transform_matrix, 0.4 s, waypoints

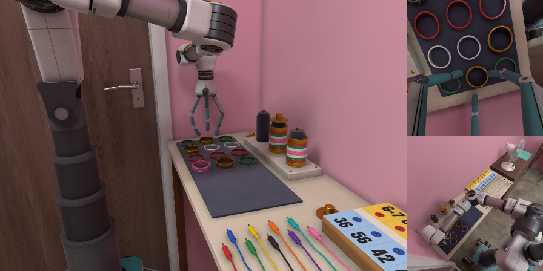R 457 213 51, 0 -1 -100, -69 72 -1, 63, tips 0 -38 200, 32 19 199, -33 19 199. Base. Camera 170 -869 416, 23 92 -32, 97 -25 -4
matrix: -0.721 -0.693 -0.003 0.457 -0.693 0.721 -0.011 0.213 0.010 -0.006 -1.000 0.051; gripper: 0.063; thumb: 0.000 -0.038 0.200; index: 0.032 0.019 0.199; middle: -0.033 0.019 0.199
base: 0.000 0.000 0.000

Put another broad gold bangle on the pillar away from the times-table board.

matrix: -0.669 -0.743 -0.002 0.453 -0.743 0.669 -0.001 0.216 0.002 0.000 -1.000 0.018; gripper: 0.062; thumb: 0.000 -0.038 0.199; index: 0.033 0.019 0.199; middle: -0.033 0.018 0.199
